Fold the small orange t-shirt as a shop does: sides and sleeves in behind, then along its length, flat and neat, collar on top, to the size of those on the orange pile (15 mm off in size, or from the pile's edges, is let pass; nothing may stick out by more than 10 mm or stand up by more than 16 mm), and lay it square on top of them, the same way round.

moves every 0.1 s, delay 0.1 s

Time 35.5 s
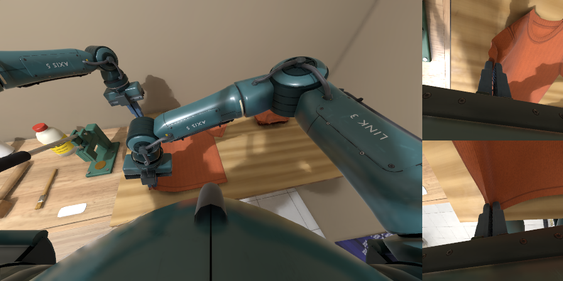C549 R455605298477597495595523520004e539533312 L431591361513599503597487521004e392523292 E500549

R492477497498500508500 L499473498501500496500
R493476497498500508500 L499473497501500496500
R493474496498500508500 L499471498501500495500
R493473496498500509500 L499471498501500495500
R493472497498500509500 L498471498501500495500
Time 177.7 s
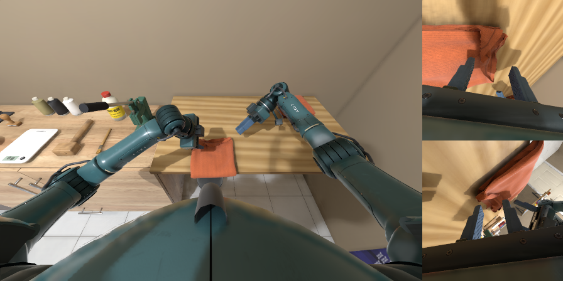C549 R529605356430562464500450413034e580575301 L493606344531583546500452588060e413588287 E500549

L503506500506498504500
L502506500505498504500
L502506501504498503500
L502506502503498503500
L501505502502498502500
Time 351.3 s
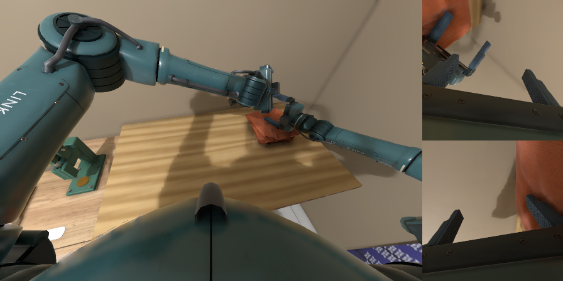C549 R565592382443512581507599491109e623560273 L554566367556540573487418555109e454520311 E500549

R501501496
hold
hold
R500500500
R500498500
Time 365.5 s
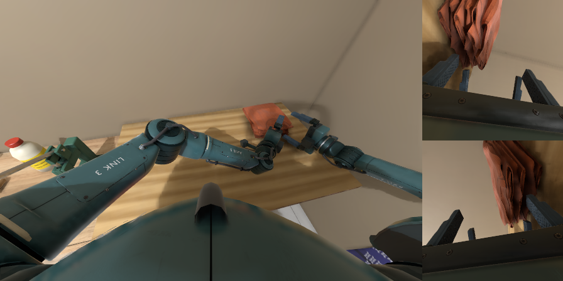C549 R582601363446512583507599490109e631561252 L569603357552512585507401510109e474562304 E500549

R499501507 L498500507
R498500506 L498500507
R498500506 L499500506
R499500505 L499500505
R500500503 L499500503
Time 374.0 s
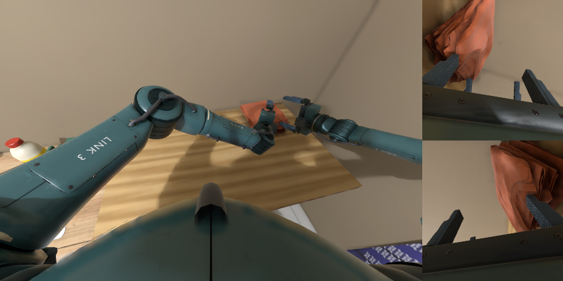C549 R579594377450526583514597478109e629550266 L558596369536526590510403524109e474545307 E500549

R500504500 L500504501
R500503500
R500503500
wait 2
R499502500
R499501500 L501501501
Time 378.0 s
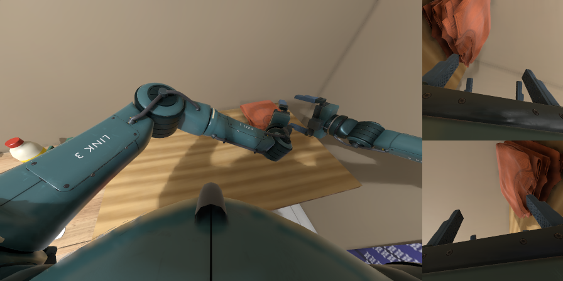C549 R583586365452526584513597477109e634544253 L564588357536526590510403524109e476543307 E500549

R505499491 L503499490
R502500496
L500500499
hold
hold
R501498500500501500500 L499498500499501500500
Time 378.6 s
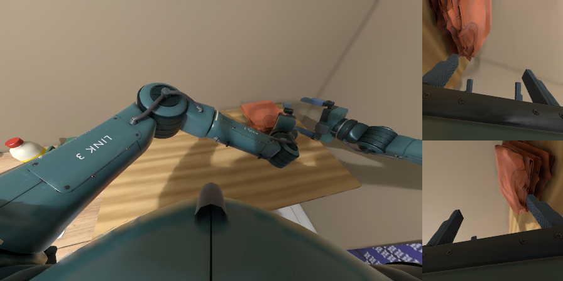C549 R586585360453526584513597477109e635543248 L565588353536526590510403524109e477543306 E500549

R501497499 L497495499498502500500
R502495498500501500500 L495490498498503499500
R503492498500501500500 L493486497497504499500
R504490497500501500500 L491483498496505498500
R505489496500502500500 L490482497496506498500
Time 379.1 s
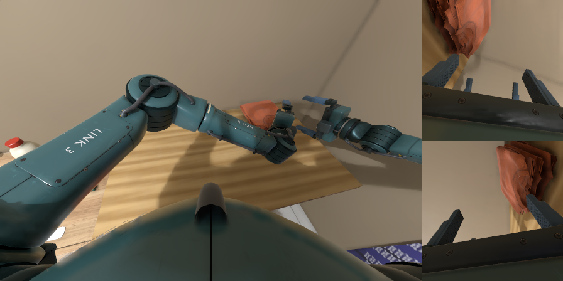C549 R586583360454526585513597477109e635542247 L563584352540528587510404527109e472539308 E500549

R505489496 L490480497495506498500
R505489496500502500500 L491479497495506497500e478477504
R505490497 L491480497495505497500e482472501
R504491497500501500500 L491483497495504498500e485472499
R504491497500501501500 L493486499496503498500e488475497
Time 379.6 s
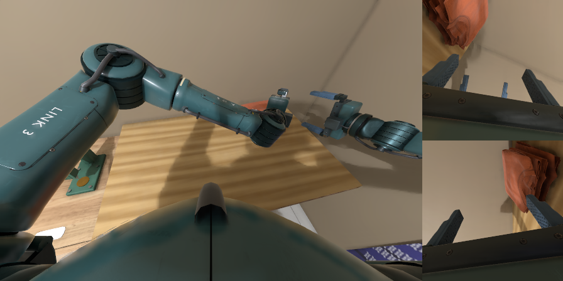C549 R589577358457526587512597477109e636540242 L558573350550534580509406534109e460527311 E500549

R504492498500501501500 L494488500496502498500e491479496
R503493498499501500500e500498498 L494489500496502498500e491481497
R503492498e500494496 L493487502495502497500e488480495
R503490497499501499500e500489496 L491484504494501496500e485482496
R504486497500501499500 L490482505493501495500e484481495
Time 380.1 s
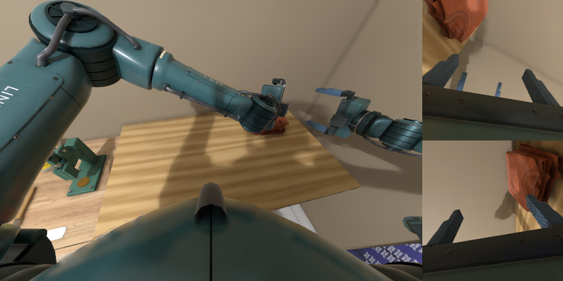C549 R591573356459526587511597477109e636538240 L554566350555538574506409541109e455516310 E500549

R504483497500502499500 L490482506493501494500e485479494
R503487497 L490483506493500494500
R504489498500501501500 L491485506494499495500
R504491498500501500500 L492487506495499495500
R503493498 L493489505496499495500
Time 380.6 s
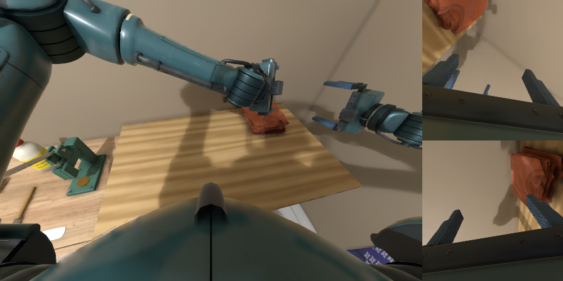C549 R593567355461526588510597476109e636532237 L549557353560541569497415553109e446507307 E500549

R502495499500501500500 L495492504497500496500
R501496499 L497495503498500498500
hold
L500499501
hold
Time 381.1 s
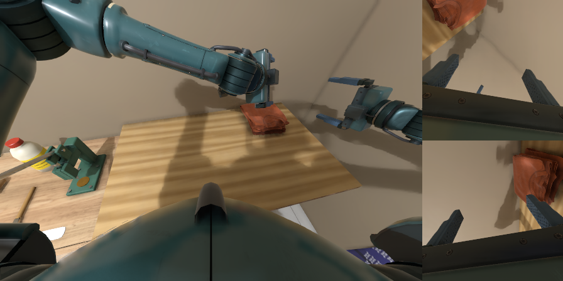C549 R594564354462526589510596476109e635529236 L547553355561541567492418557109e442506307 E500549

L499500500
hold
L500500500
hold
hold
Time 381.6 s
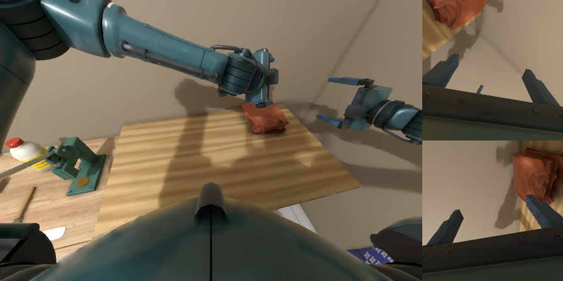C549 R594564354462526589510597476109e635529236 L546553355561541568492418557109e442506307 E500549

hold
hold
hold
hold
hold
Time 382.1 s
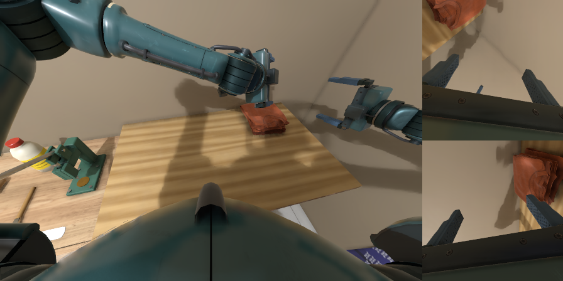C549 R594564354462526589510597476109e635529236 L547553355561541568492418557109e442506307 E500549

done
